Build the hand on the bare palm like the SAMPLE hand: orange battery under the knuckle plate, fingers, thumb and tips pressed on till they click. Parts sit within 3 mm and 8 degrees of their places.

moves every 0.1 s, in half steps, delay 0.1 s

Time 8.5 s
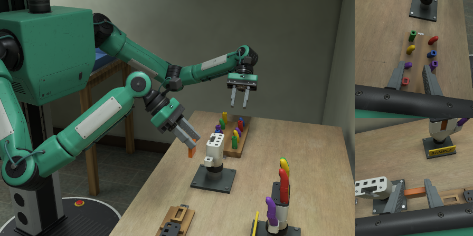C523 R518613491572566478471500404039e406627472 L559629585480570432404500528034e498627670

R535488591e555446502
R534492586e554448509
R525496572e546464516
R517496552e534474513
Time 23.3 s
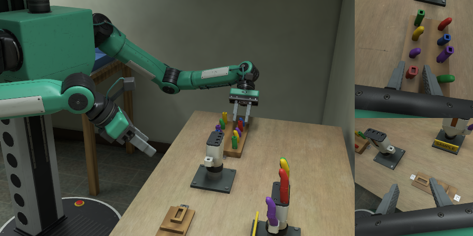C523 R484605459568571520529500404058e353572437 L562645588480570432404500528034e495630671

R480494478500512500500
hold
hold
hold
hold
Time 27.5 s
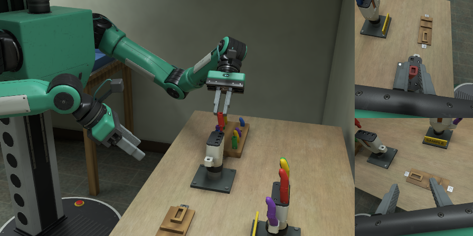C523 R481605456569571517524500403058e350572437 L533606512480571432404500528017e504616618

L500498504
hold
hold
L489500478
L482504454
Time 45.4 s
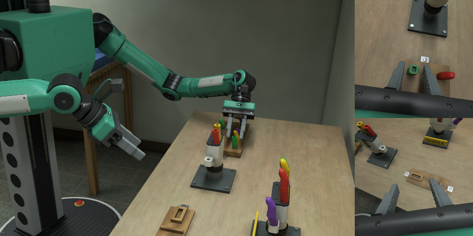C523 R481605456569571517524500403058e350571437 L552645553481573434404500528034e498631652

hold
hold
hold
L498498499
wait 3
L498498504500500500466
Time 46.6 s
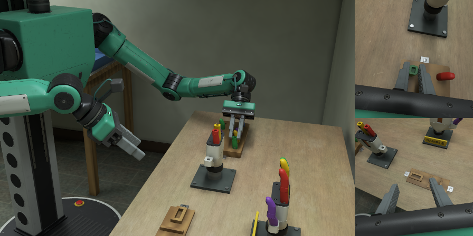C523 R481605456569571517524500403058e350571437 L552645553481573434404500528017e498631651

L499474502
L499454502
L499432502
L495414497
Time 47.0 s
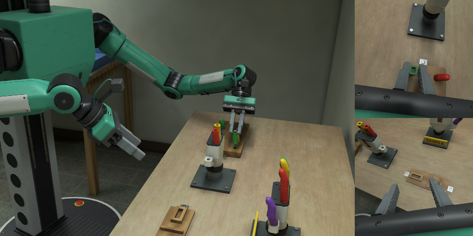C523 R481605456569571517524500403058e350571437 L552636553481573434404500528017e500628651

L490406488e523468474
L483408473e522470462
L472420455e520472454
L461434441e514476448
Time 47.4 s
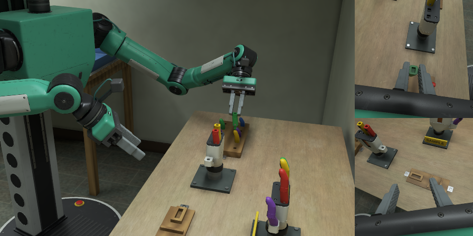C523 R481605456569571517524500403058e350572437 L548618547481573435404500528017e505621645

L455444431e509480441
L454456425
L456466422
R499498502 L463476426
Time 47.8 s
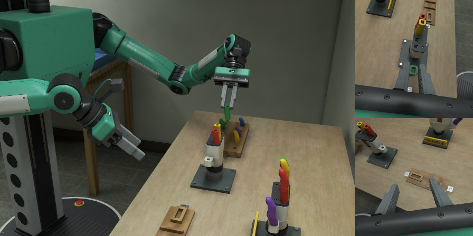C523 R481605456569571517524500403058e350571437 L538607529481573435404500528017e506617633

L473490440
L483498459
L493500483
hold
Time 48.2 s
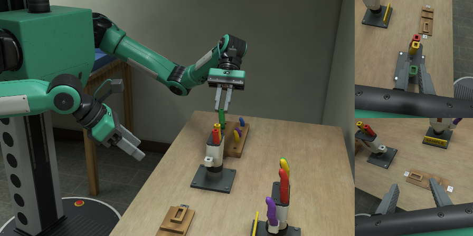C523 R481605456569571517524500403058e350571437 L535607521481573435404500528017e506616626

hold
hold
hold
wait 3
L494500486
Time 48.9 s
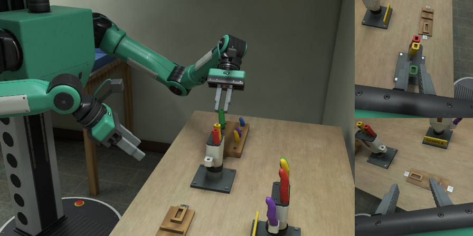C523 R481605456569571517524500403058e350571437 L535607521481573434404500528017e506616626

L488504467499500497500e493500467
L486506458
L488506467497500496500
L493504483
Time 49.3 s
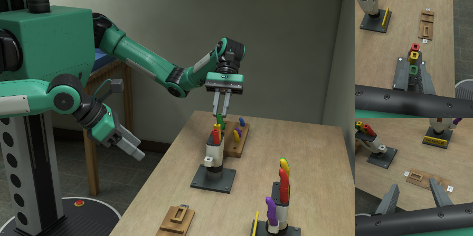C523 R481605456569571517524500403058e350571437 L533608513482573434404502528017e504616620

L497504494
L497508501
L499512502
L501512503
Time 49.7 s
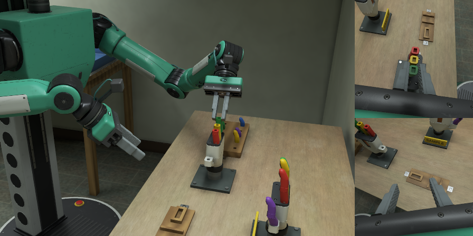C523 R481605456569571517524500403058e350571437 L532611512482573434404503528017e504617620

L500512504
L498508504
hold
hold
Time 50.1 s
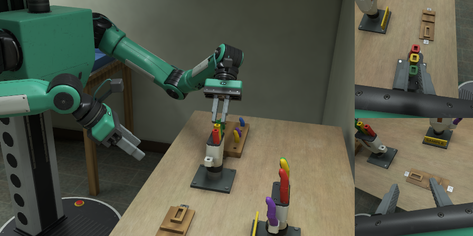C523 R481605456569571517524500403058e350571437 L532612512482573434404502528017e503618620

hold
L500506504
L500516504
L500520504
L501520503
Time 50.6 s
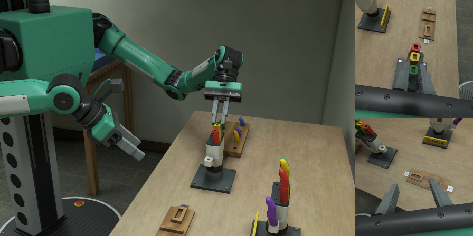C523 R481605456569570517524500403058e350571437 L532614512482572433404503528017e503619621

L501526503
L501530503
hold
L501530503
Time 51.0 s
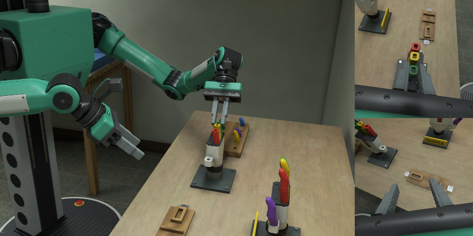C523 R481605456569570517524500403058e351571437 L532614512483571432404504528017e503619622

hold
hold
L501522503
L501514503
L501504503
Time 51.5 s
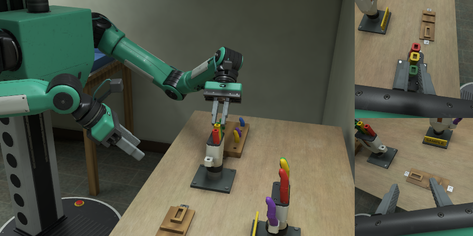C523 R481605456569571517524500403058e351572437 L532614512482572433404503528017e503619621

L500496504
L500494504
hold
hold
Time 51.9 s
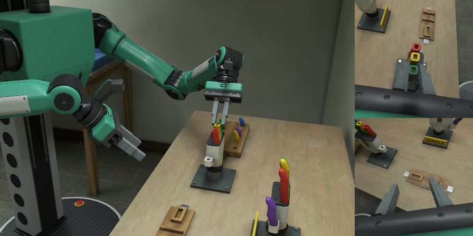C523 R481605456569571517524500403058e351572437 L532614512482572433404502528017e503618621

hold
L500494504501500498517
hold
hold
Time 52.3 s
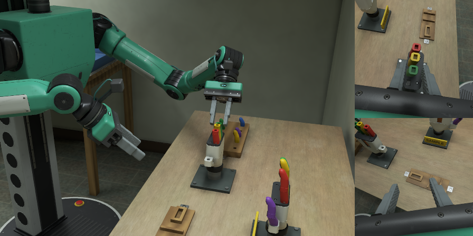C523 R481605456569570517524500403058e350571437 L532613512482573434404503528034e503618621

hold
L500496504
L501484514
L505470530e505494507
L512464554e508496523
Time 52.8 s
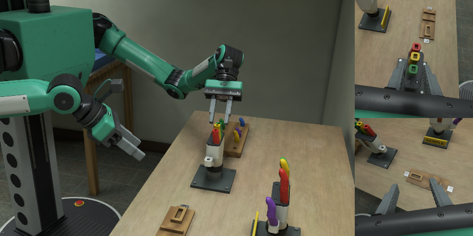C523 R481605456569571517524500403058e350571437 L533610515483573434404503528034e504617622

L519470576
L519498587502500501500
L513526591
L506546591501500503500
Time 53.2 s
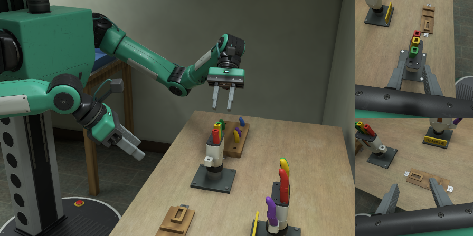C523 R481605456569571517524500403058e350571437 L537609530483573434404502528034e505619635

L502554590e478540575
L501556587502500501500e476538571
L501556587e475532573
L501556587e474526574
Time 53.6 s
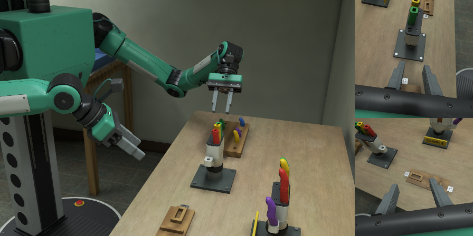C523 R481605456569571517524500403058e350572437 L537620548482574435404501528034e500628652

L502556585502502501500e470522573
L502562581e470522565
L502568569502500501500
L501568546
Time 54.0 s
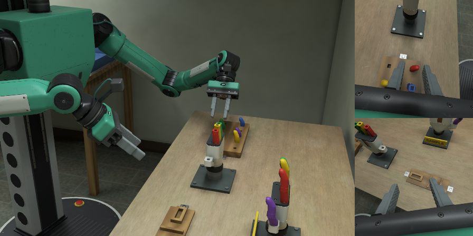C523 R481605456569571517524500403058e350572437 L538633566482574435404501528034e493633668

L501562523
L500548509
L501532503
L499516502
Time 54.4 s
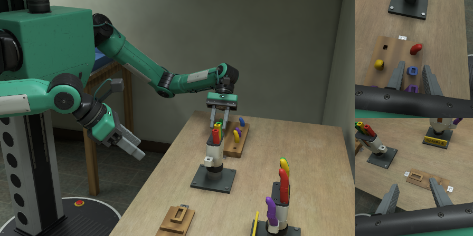C523 R481605456569571517524500403058e351572437 L539646571482574436404500528034e490636671

hold
L499498502500500500500
hold
L498498499500500500466
hold
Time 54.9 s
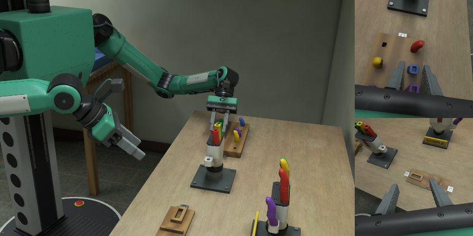C523 R481605456569571517524500403058e351572437 L539647571481574436404500528034e490636671

L499498502
hold
L499496502
L499478502
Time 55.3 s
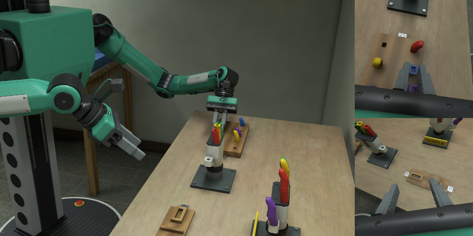C523 R481605456569571517524500403058e351572437 L539647570481574436404500528017e490636671

L499456502
L500432500e521482486
L497412496e526476480
L497404480e536470467
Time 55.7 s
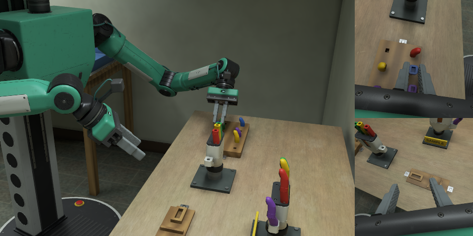C523 R481605456569571517524500403058e351572437 L539634570481574436404500528017e494632670

L498406461e540466451
L496424435e538472429
L493444415
L494462404
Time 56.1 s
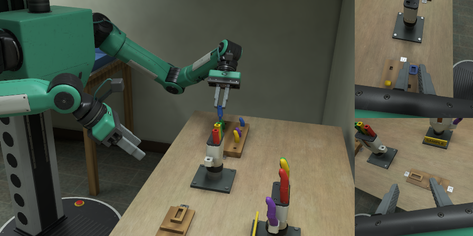C523 R481605456569571517524500403058e351572437 L538618557481575436404500528017e501625656

L495466400
L494470401
L494472406
L496476423e506478426
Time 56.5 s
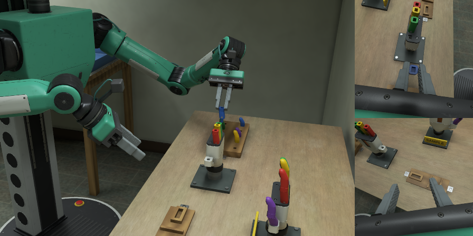C523 R481605456569571517524500403058e350572437 L537611535481575436404500528017e506619638

L498480444
L496488473
L498496495
hold
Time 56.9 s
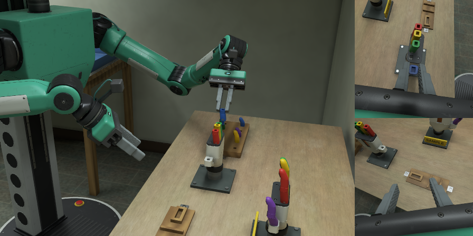C523 R481605456569571517524500403058e350571437 L537609527481575436404500528017e506617631

hold
L493500483498500499500
L488502462497500496500
L487504457
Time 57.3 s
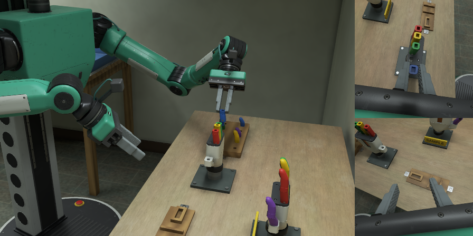C523 R481605456569571517524500403058e350571437 L535610522482574435404502528017e506617628

L489506465499498497500
L492506482
L496506495498500499500
L499508502
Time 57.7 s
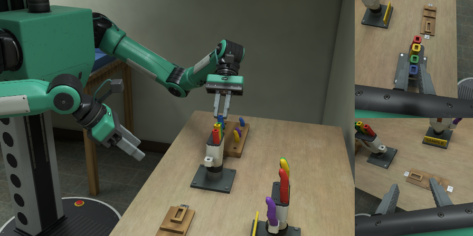C523 R481605456569571517524500403058e350571437 L534611518483574435404503528017e505617625

L499510502
L499512502
L498514504
L500508504
